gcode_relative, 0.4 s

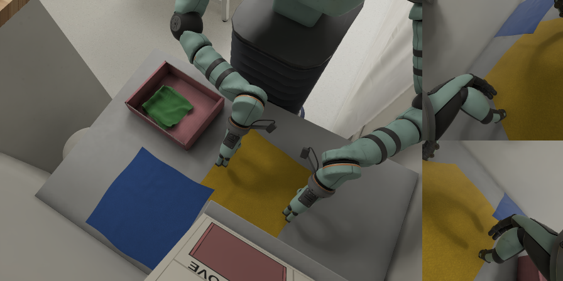R 454 67 829, 0 0 -100, 100 -3 0, 33, tips 13 17 105, 18 63 105, 3 63 105. L 476 291 831, 0 0 -100, -100 9 0, 34, tips 13 -17 104, 17 -63 105, 4 -63 105. Base. Camera 674 181 1598, -28 -23 -93, -57 82 -3

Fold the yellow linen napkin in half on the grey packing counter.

T1 G91 G1 X-0.4 Y-3.4 Z-15.1 A0.0 B0.0 C0.0 S33.8
T2 G91 G1 X-0.4 Y-0.6 Z-15.7 A0.0 B0.0 C0.0 S33.7
